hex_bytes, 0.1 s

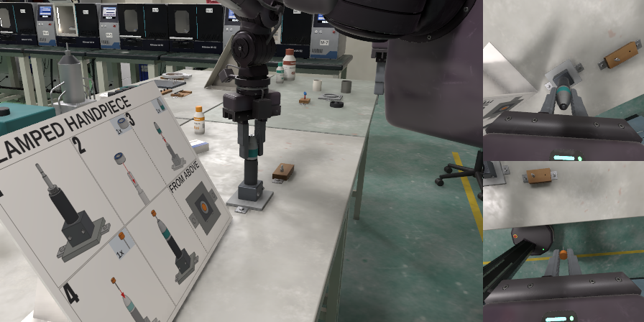R 320 177 976, 0 100 -1, 34 0 94, 14. L 23 282 830, 0 100 0, 84 0 54, 26. Base. Camera 395, 0 34 94, 100 -1 0

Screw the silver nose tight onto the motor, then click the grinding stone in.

800800800800800800FFF7FF8008007F7816953FFF800800800
